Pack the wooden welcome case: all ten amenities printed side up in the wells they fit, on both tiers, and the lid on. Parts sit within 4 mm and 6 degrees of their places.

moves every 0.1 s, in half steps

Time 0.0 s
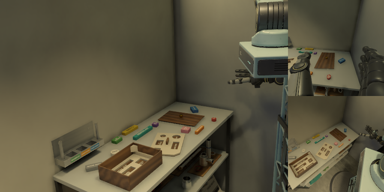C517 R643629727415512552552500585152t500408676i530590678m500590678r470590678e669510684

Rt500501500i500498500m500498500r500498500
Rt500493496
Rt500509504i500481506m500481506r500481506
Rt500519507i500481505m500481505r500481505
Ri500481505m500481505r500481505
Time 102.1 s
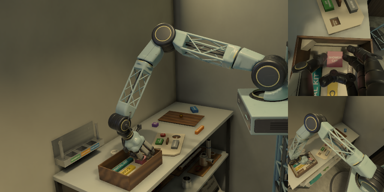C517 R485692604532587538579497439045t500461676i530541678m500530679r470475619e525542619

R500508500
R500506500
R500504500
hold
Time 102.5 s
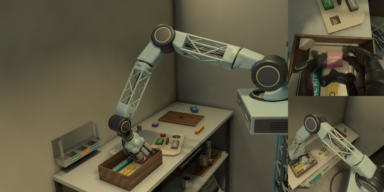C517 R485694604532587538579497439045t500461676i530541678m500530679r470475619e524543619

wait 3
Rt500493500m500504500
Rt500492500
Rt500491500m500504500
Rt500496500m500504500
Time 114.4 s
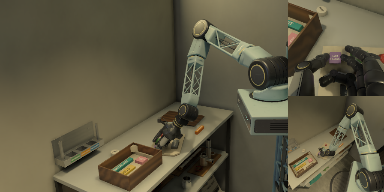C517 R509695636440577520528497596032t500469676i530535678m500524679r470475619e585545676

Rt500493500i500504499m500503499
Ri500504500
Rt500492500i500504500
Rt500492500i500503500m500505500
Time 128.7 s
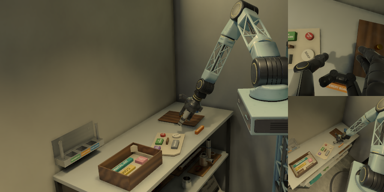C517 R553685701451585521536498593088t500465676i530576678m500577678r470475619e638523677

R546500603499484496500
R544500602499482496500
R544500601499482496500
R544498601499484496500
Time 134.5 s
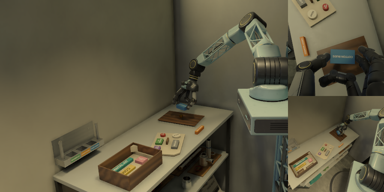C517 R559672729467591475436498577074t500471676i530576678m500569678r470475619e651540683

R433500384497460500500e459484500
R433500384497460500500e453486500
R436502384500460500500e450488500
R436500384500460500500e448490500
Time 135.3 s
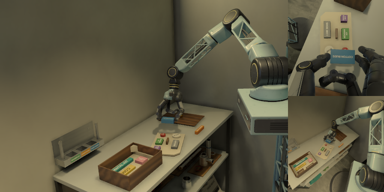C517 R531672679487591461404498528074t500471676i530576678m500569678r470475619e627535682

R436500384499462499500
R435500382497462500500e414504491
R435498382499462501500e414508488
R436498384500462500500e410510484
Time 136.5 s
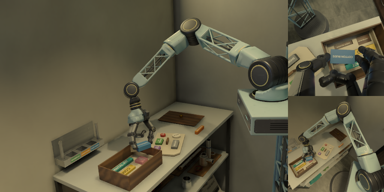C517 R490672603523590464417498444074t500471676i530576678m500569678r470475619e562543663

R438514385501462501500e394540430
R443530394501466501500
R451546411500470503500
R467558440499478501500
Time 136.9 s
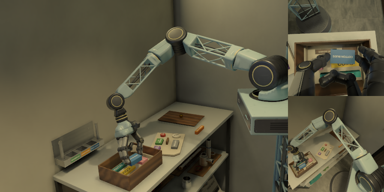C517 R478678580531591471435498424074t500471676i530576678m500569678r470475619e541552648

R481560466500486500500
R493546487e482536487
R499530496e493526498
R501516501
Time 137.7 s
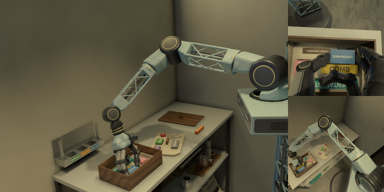C517 R475689575533591473440498420074t500471676i530576678m500569678r470475619e535562643

R500500500
hold
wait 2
R502500496501500499500
R503502492503500497500
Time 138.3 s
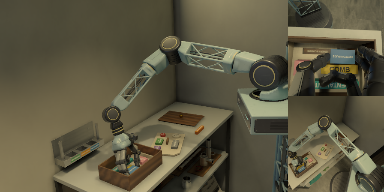C517 R476689575533591474440499420074t500471676i530576678m500569678r470475619e535562643

R503504492506498497500
R502506493506498497500
R500508494504500496500
R502512496
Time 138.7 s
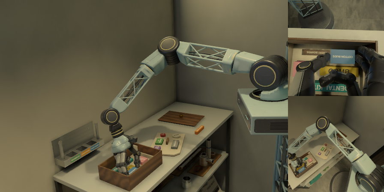C517 R476691573536590477440504420074t500471676i530576678m500569678r470475619e532562640

R501512499
R501510501
R500506500
hold
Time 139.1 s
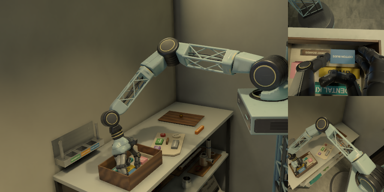C517 R476693573536590477440504420074t500471676i530576678m500569678r470475619e532563639

hold
hold
hold
Rt500494500m500503500
Rm500504500
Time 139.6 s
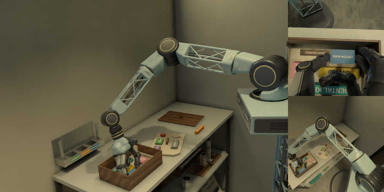C517 R476693573536590477440504420077t500469676i530576678m500570678r470475619e532563639

Rm500504500
Rm500504500
Rt500500499
Rt500501500
hold
Rt500501500
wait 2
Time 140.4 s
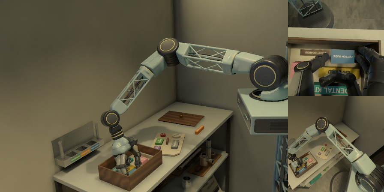C517 R476693573536590477440504420084t500467676i530576678m500574678r470475619e532563639

R501498501496500504500
R501496501490500507500
R501494504484500512500
R503492503477500516500
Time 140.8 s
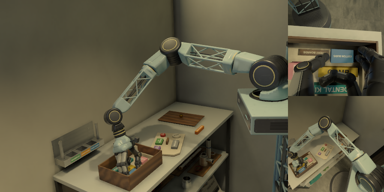C517 R476692574530590470441493420084t500467676i530576678m500574678r470475619e535563644

R503490500473500518500e555528566
R501492501471500519500e558540566
R497492497473500521500e562546565
R496492493473502521500e557550556
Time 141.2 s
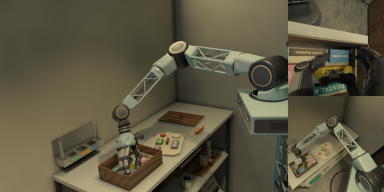C517 R476690573517586452444468424084t500467676i530576678m500574678r470475619e547571657

R496492496474502519500
R497494497477500516500
R499496496481500512500
R497496497484500510500
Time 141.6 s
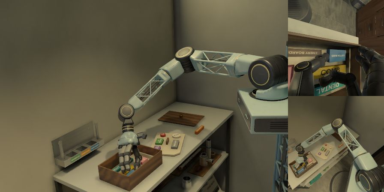C517 R475689571508579439448451430084t500467676i530576678m500574678r470475619e557580666

R496498496490500507500
R496500496
R495500491
R495500491
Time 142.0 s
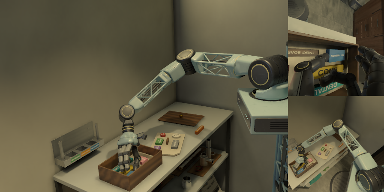C517 R474689570506577436449448432084t500467676i530576678m500574678r470475619e559583667

R497500494
R499498499
R501494501t500501500
R504488504
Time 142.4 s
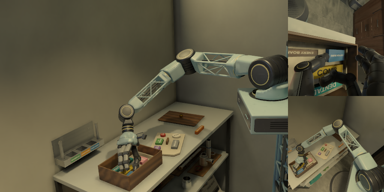C517 R474688570506577436449448432084t500467676i530576678m500574678r470475619e559583667

R506480506
R504476504
R501484501
hold
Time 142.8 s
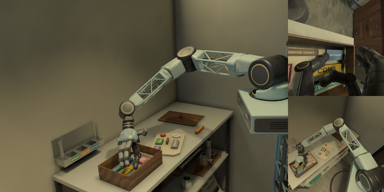C517 R474684571506577436449448432083t500468676i530576678m500574678r470475619e560580668

hold
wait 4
Rt500489502i500500501m500498500
Rt500490501i500507498
Rt500490501
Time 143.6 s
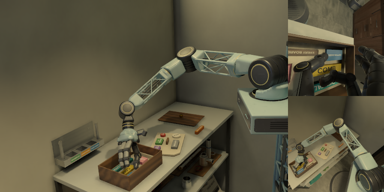C517 R474684571506577436449448432088t500461677i530578678m500573678r470475619e560580668

Rt500490501i500507498
Rt500490501i500507498
Rt500490500i500507498
Rt500490500i500507498
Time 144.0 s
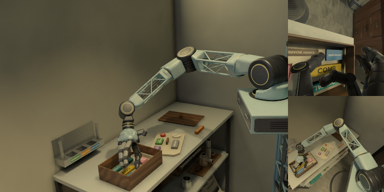C517 R474684571506577436449448432098t500451678i530587676m500573678r470475619e560580668

Rt500490500i500507498
Rt500490499i500507497
Rt500490499i500507497
Rt500490499i500507497
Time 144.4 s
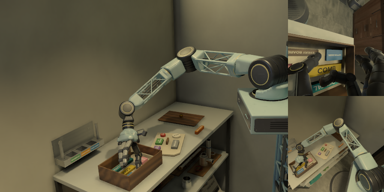C517 R474684571506577436449448432109t500440677i530595673m500573678r470475619e560580668

Rt500491499i500507497
R500496500t500494499i500511494
R501478501500502500500t500497499i500510495
R504458504500506500500i500508496
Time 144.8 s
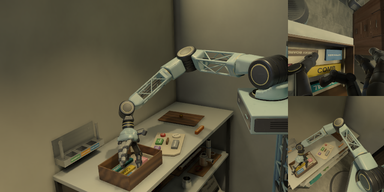C517 R474683571506577436449448432117t500432676i530607667m500573678r470475619e560579668

R519436523501518499500i500506497e546446528
R539426543503532494500i500505497
R558436564503546492500i500505497
R569458575502554490500i500504498
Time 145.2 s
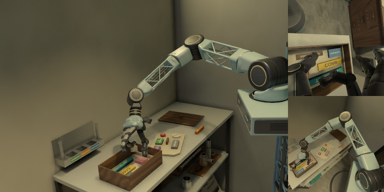C517 R480670577497578438436450441118t500431676i530613664m500573678r470475619e574561675

R575480581502558490500i500504498
R576490582500558489500i500503498
R576496582500558489500i500504498e593412508
R573500582499558487500i500504498
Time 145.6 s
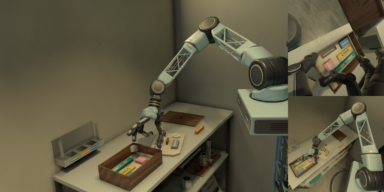C517 R497666597474580446412458479118t500431676i530618661m500573678r470475619e596540679

R573500582497558489500i500504498
R573500582497558489500i500505496
R574498581497558489500i500505496
R574500581496558490500
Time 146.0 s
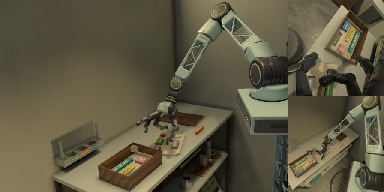C517 R513666616460582459409465521117t500431676i530625657m500573678r470475619e611523675

R573502582495558491500
R573500582493558490500
R573500580492558491500
R573500580492558494500
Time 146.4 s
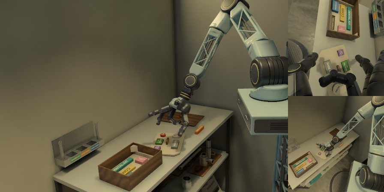C517 R529666634450583475425473561117t500432676i530627655m500573678r470475619e625512671

R572500581492558494500
R572500581490558496500
R572502581490558496500
R572500581490558498500
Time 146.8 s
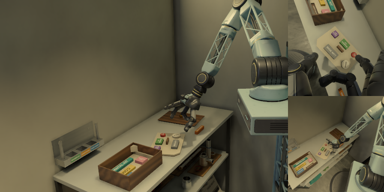C517 R544666652446584492458481589117t500432676i530627655m500573678r470475619e640508668

R572500581490558498500
R573500580489560500500
R570502579490560501500
R570506579491558503500
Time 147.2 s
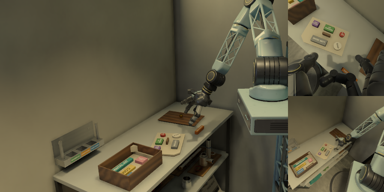C517 R560666670446583510501489599117t500432676i530627655m500573678r470475619e654507665

R569518581493558504500
R567532579491558505500
R561556569493552504500e532552525
R550574558496544504500e522572537
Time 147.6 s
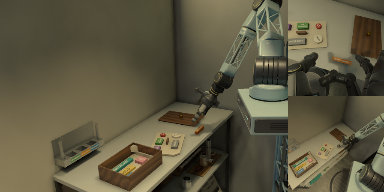C517 R575673687450583526542497591117t500432676i530627655m500573678r470475619e664514667

R530580535497532503500e512580541
R514572517499520501500e503574538
R504552504e498554527
R500532500e494534517
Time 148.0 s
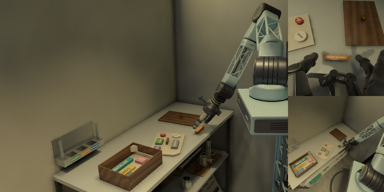C517 R580688693454583532557499582117t500432676i530627655m500573678r470475619e667529675

R499518499e493518510
R499510499500502500500e494508506
hold
hold
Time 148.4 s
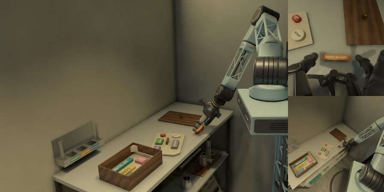C517 R579691693454583533557499582117t500432676i530627655m500573678r470475619e666532676

hold
hold
hold
R500512500t500498500i500502498
R501526499503498500500
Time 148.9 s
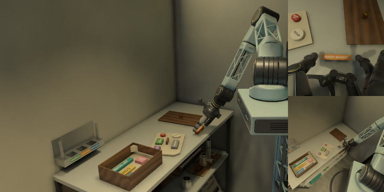C517 R579693693454583533557499582118t500431676i530627654m500573678r470475619e666533676

R501530499
R500522500500500500500
R499512499
R500504500
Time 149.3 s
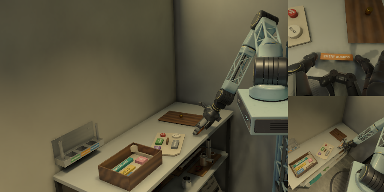C517 R579697693454582533557499582119t500430676i530628654m500573678r470475619e667538678

hold
hold
hold
Rt500507500m500494501
hold
